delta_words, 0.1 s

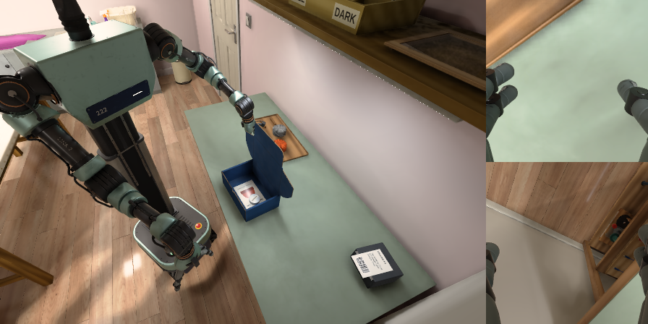R -186 824 280, 0 100 0, 61 0 79, 126, tips 0 -75 146, 12 74 147, -12 74 147. L 42 845 960, 21 97 10, -26 15 -96, 97, tips 0 58 146, 12 -57 147, -12 -56 147. Base. Camera 925, -2 73 68, 100 2 0

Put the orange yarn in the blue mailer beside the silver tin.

R right 0 tipaway 0 L right 62 up 2 away 5 tipnear 3 ccw 1 open 1t500501500i500500500m500500500
